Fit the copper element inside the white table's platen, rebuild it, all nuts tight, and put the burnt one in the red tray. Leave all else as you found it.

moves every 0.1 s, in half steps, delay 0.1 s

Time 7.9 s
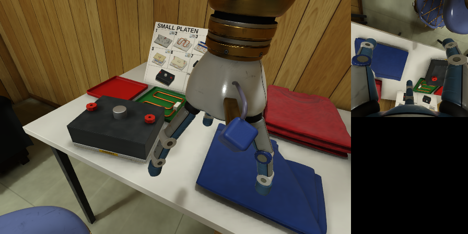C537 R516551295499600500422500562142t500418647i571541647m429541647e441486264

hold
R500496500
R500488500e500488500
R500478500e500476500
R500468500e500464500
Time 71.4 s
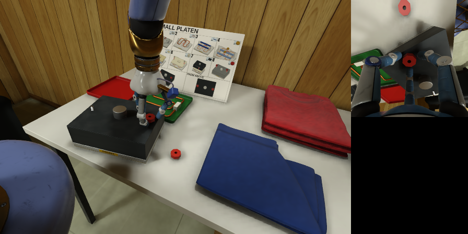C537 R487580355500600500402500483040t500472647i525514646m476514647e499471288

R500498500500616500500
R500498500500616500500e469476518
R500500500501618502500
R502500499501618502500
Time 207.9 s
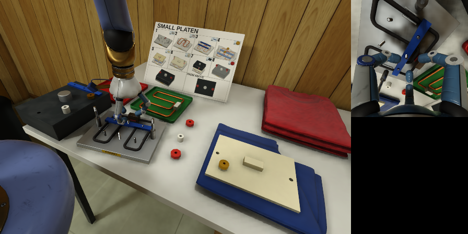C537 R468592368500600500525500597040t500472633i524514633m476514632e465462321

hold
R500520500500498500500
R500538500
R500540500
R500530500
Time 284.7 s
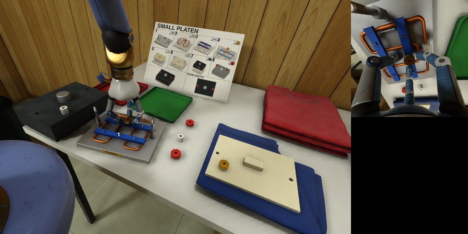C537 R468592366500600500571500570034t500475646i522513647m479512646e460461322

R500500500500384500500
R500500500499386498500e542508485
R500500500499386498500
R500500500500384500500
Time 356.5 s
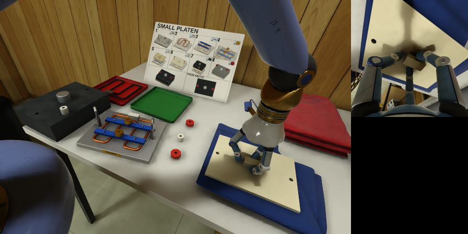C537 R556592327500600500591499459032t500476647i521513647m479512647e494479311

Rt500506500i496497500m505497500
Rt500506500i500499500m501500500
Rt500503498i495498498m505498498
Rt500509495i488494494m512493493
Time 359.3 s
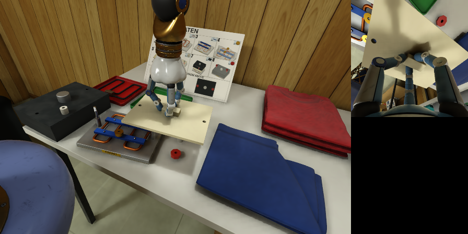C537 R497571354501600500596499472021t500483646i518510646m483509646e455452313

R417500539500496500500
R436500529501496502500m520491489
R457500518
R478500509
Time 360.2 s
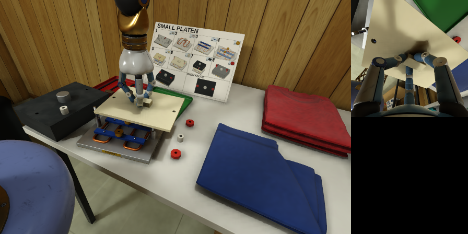C537 R479571362500600500597500475021t500483646i518510646m483509646e445451315

hold
R476502497
R453504495499498498500
R438506494
R438508494501498497500m521492489
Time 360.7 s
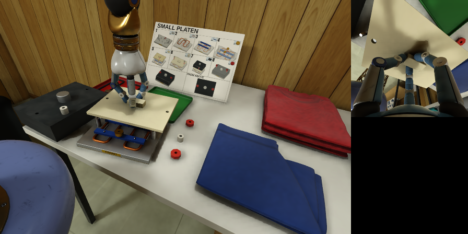C537 R472572362501600499597499476021t500483646i518510646m483509646e443450314

R454514495499498498500
R471520497
R487516500
R495506498
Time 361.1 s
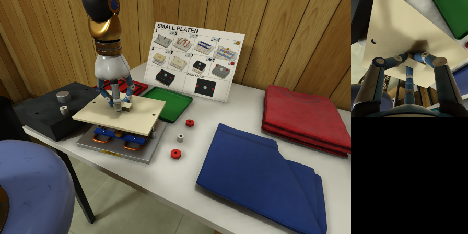C537 R463575361502600499597498477021t500484646i518510646m484510646e438450315

hold
hold
R500500500
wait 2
R500502500501500497500
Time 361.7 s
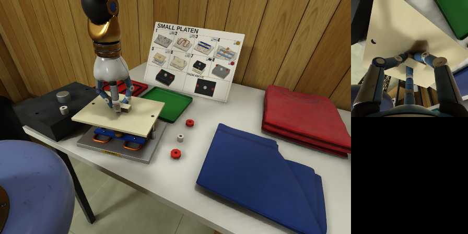C537 R463576361502600499597498477021t500484646i518510646m484510646e438450315

R500506500501502497500
R500506500t500511495i479492489
R500506500
hold
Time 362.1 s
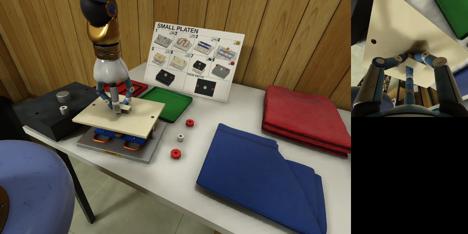C537 R463577361503600499597497476021t500484646i518510646m484510646e438450316

hold
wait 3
R500520500
R500540500
R500544500
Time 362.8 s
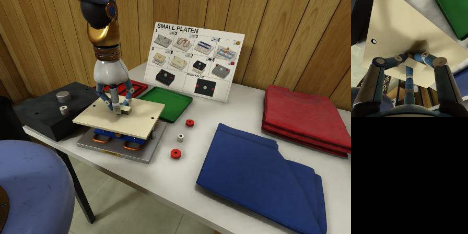C537 R463579361503600499597497476021t500484646i518511646m484510646e438451317

R500536500
R500522500
R500510500
hold
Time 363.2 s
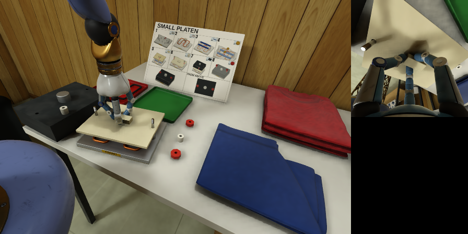C537 R463587361503600499597497476021t500484646i518510646m484510646e439455323

hold
R500500500
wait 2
Rt500506498i489496495m511496495
R502498499t500500499i499500500m501500500
Rt500499500i501500500m499500500
Rt500498500i501501500m499501500
Rt500498500i501501500m499501500
Rt500498500i502502500m498502500
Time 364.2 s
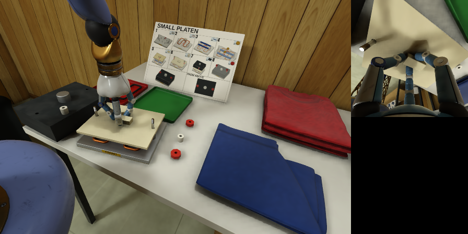C537 R463587361503600499597497476026t500481646i520511647m481510647e440456323

Rt500492500i506504499m494504499
Ri505503500m494504500
Ri503501500m496502500
Rt500497500
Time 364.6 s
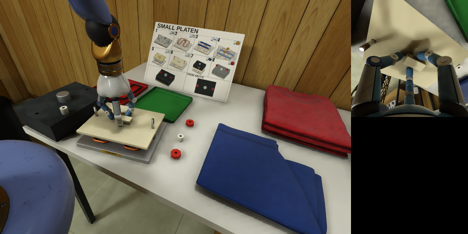C537 R463587361503600499597497476038t500474646i525514646m476514646e440456323

R500496500t500500501i498499500m501499500
R500478500t500502500i497498499m503498499
R504458498t500507498i491495497m509495497
R525444496t500502500i498499500m502499500
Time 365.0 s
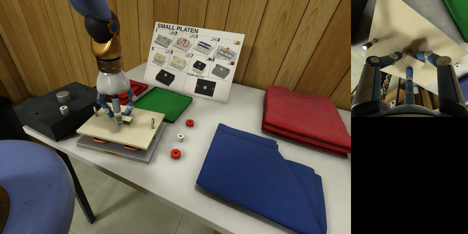C537 R463584361503600499597497476036t500474646i523513646m478513646e439454321

R554440495t500499501i501501501m499501501
R580460494m496502502
R596484493501500502500
R602498492t500499500
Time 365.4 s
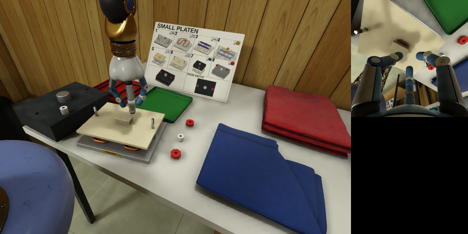C537 R476574360502600500597498476034t500475647i522513646m478513646e442450315

R605500490
R605502490500500500500
R602508492
R587532493500500500500
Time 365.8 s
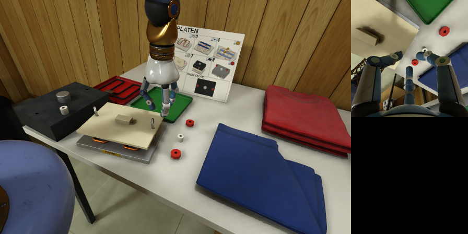C537 R498574358501600500597499476035t500474647i522513646m478513647e454454317

R567560494
R542576498
R520576499502500499500
R506558499
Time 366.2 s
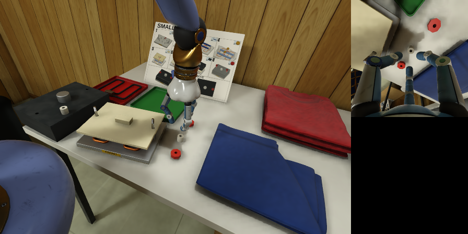C537 R511587357500600499597500476036t500474647i522513646m478513647e466463322

R500540500
R500522500
hold
R500502500
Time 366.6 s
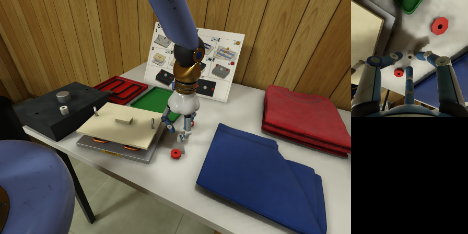C537 R511595357501600500597499476036t500474647i522513646m478513647e470469325

hold
hold
hold
hold
R500512500
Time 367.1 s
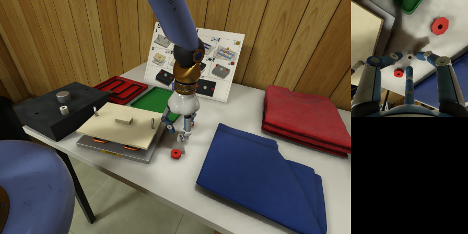C537 R511595357501600500597499476036t500474647i522513646m478513647e470469325

R502524499
R502528499
R500526500
R500516500
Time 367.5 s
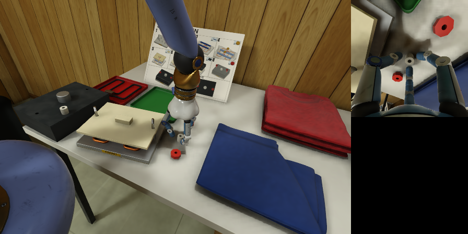C537 R512600357501600500597499476036t500474647i522513646m478513647e471472327

hold
hold
hold
Rt500505500i496498500m505498500
hold
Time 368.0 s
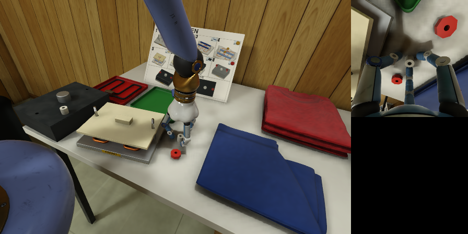C537 R512601357501600500597499476035t500474647i522513646m478513647e472473327

Rt500505500i496498500m505497500
Rt500505500i496497500m505497500
Rt500505500i496497500m505497500
Rt500505500i496497500m505497500
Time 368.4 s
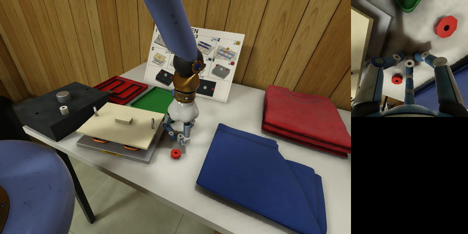C537 R512601357501600500597499476023t500481647i518510647m484510647e472473327

Rt500505500i496498500m505497500
Rt500501500i496498500m501499500
Rt500503498i496498498m505497497
Rt500506496i492496495m509495494
Rt500507496i492495495
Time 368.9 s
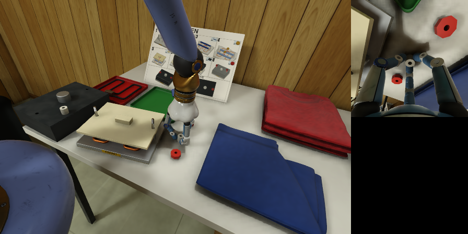C537 R512601357501600500597499476017t500484647i515509647m486508648e472473327

Rt500505498i494496497m507496497
hold
hold
hold
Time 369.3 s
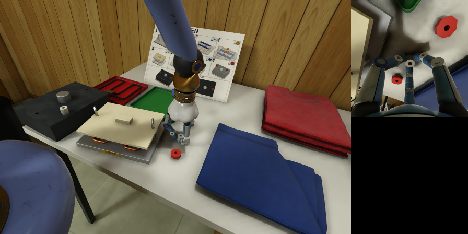C537 R512601357501600500597499476016t500484646i515508646m487507647e472473327

hold
R500484500
R500464500
R497442499
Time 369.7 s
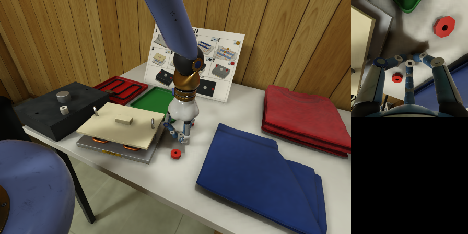C537 R512599357501600500597499476016t500484646i515508646m487507647e472472327

R493424499
R486410498499500503500
R475408495t500506497i492496496m508496495
R454418495t500507497i491495496m509495495
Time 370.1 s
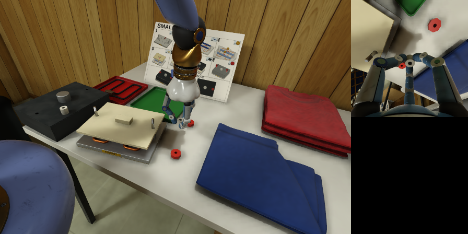C537 R509580356500600501597500476016t500484646i515508646m487507647e463459319

R437432492i490495495m510495495
R427454490t500507497m509495495
R428474492
R445488495
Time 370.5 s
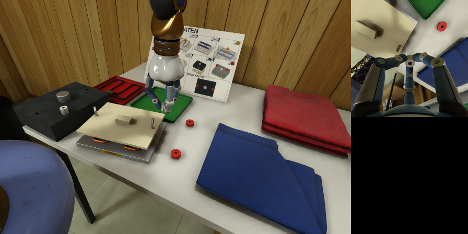C537 R496570355500600501597500476015t500485646i515508646m487507646e455452313

R467496497
R486500498
R495500498
R497500499
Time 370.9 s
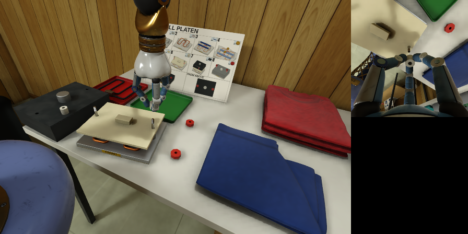C537 R490569354500600500597500476015t500485646i515508646m487507646e450449311

hold
hold
R500500500
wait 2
R499518498
R499536498502500499500
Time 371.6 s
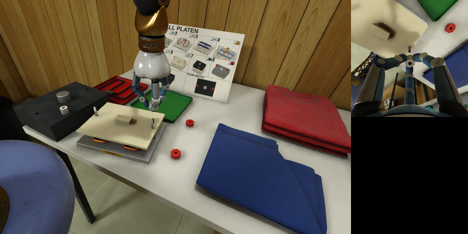C537 R489569354500600500597500476015t500485646i515508646m487507646e450449311

R500542500
R499536498502500499500
R497526499
R498518501
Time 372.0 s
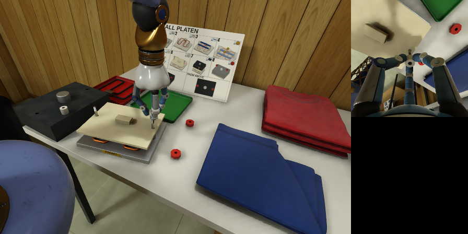C537 R489578354500600501597500476015t500485646i515508646m487507646e453452315

R500510500
hold
hold
hold
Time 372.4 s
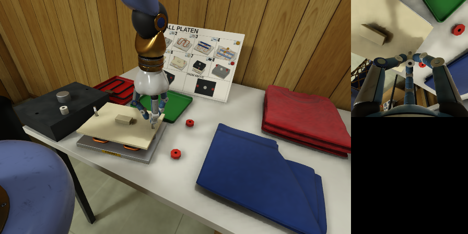C537 R489579354500600501597500476015t500485646i515508646m487507646e453453316

hold
R500514500
R500530500
R501538502498500501500
R500534500
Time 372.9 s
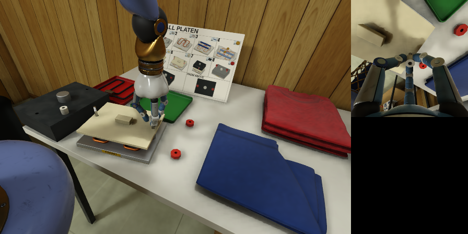C537 R489583354500600501597500476015t500485646i514508646m487507646e454455318

R500520500
hold
Ri491494495m510496496
hold
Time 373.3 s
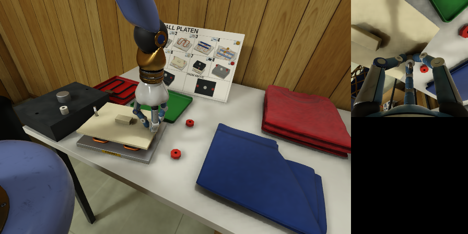C537 R489587354500600500597500476015t500485646i514508646m487507646e456457320

Rt500505498i493495497m507497497
R500500500t500502499i498499499m503499499
Rt500499500i500501500m499500500
Rt500499500i501501500m499501500
R500500500t500498500i502501500m498501500
Rt500498500i502501500m498501500
Rt500494500i505503500m494504500
Rt500492500i506503500m491506500
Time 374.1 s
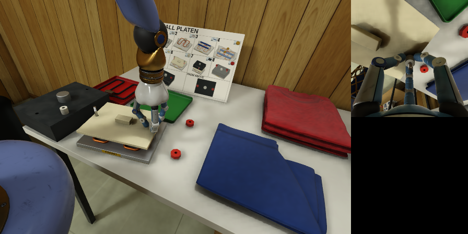C537 R489587354500600500597500476021t500482646i517510646m485508646e456457320

Rm491506500
Rm496503500
Rm499500500
hold
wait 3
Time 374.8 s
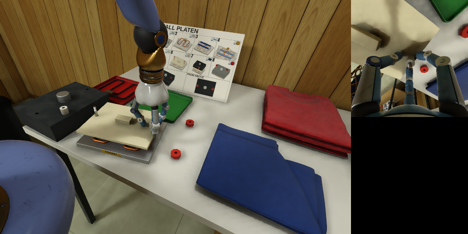C537 R489587354500600500597500476036t500474646i522513646m477513646e456457320

hold
R500478500
R496454500
R479440502
R456442507
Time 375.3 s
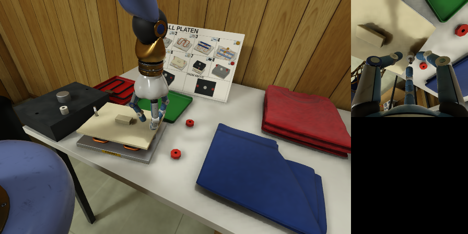C537 R488581354500600501597500476036t500474646i522513646m477513646e454455318

R430462514
R408484519
R399498519
R397500520
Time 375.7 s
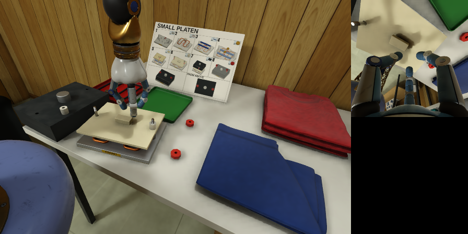C537 R472574357500600501597500476036t500474646i522513646m477513646e444449313

R399500519
R399500519
R397500520
R398500521
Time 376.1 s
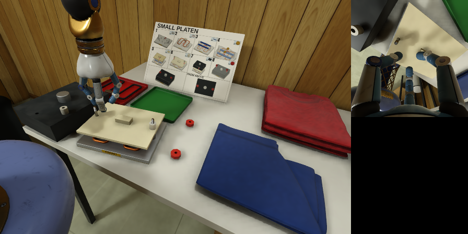C537 R450574361501600500597499476036t500474646i522513646m477513646e434448312

R400500520
R401500518
R409504516
R423512513
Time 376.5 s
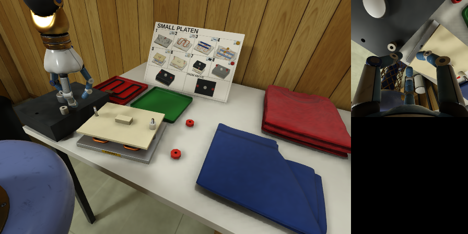C537 R429574365501600500597499476036t500474646i522513646m477513646e423449312

R451520510
R478524505
R492516502
R498508501
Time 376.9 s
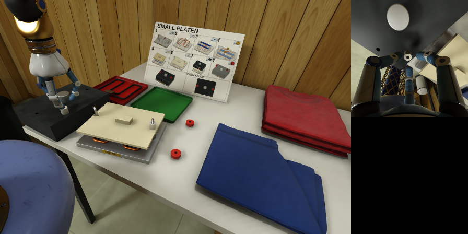C537 R420579367501600500597499476036t500474646i522513646m477513646e418452315

hold
hold
hold
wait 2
R498512496
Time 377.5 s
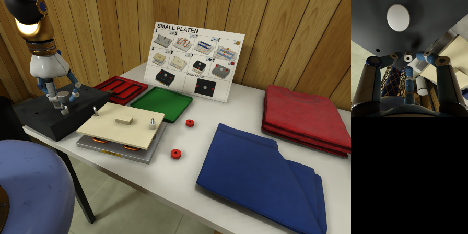C537 R420579367500600500597500476036t500474646i522513646m477513646e418452316

R496524493
R497528495
R498524496
R500514500
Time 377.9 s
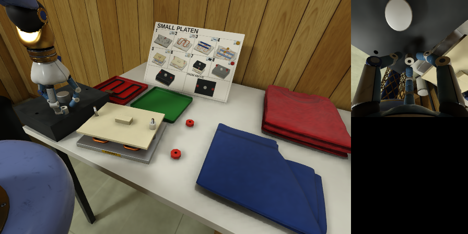C537 R419584366500600500597500476036t500474646i522513646m477513646e417455319

hold
hold
hold
Rt500505500i496498500m504498500
hold
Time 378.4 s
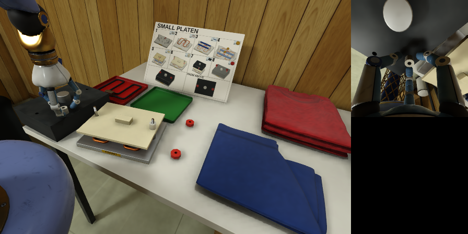C537 R419585366500600500597500476036t500474646i522513646m477513646e417455319

Ri496498500m504498500
Rt500505500i496498500m504498500
Rt500505500i496498500m504498500
Ri496498500m504498500
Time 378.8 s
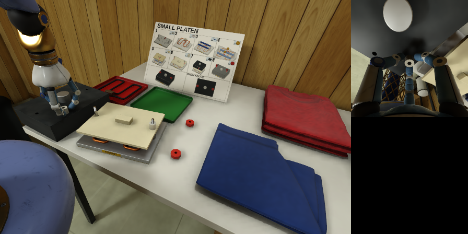C537 R419585366500600500597500476024t500481646i518510646m482510646e417455319

Rt500505500i496498500m504498500
Rt500505500i496498500m504498500
Rt500499500i496498500m499500500
Rt500502498i496498498m504497498
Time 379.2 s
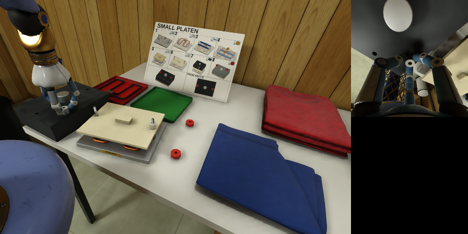C537 R419585366500600500597500476017t500485647i515508647m485509647e417455319

Rt500506496i492495495m508495495
Rm510495496
Rt500505498i495497497m507497497
hold
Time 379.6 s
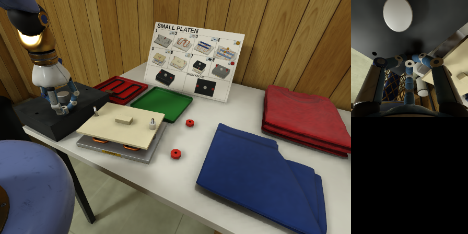C537 R419585366500600500597500476015t500485646i513507646m485508646e417455319

hold
hold
R500484500i494497497m507495496
R504468498
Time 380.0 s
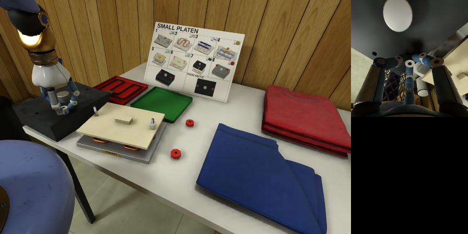C537 R419585366500600500597500476016t500485646i514507646m486509646e417455319

R517452498t500505498i493497497
R534442500
R559448501t500506497
R579460500498500501500t500507497i491496496m509495496
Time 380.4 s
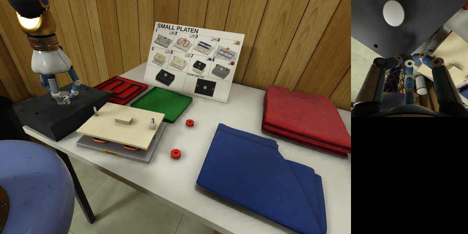C537 R424574366500600501597500476016t500485646i514507646m486508646e420450313

R580472499
R570482500m509494495
R549492499
R531498499
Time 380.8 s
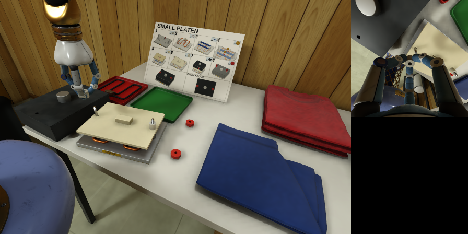C537 R440569366499600500597501476015t500485646i513507646m486508646e427447310

R513500500
R504500500
R502500499
hold
hold
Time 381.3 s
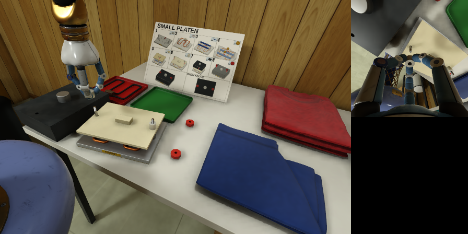C537 R443569366500600500597500476015t500485646i513507646m486508646e429447311

R500500500
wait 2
R501518502
R501534502
R499538503
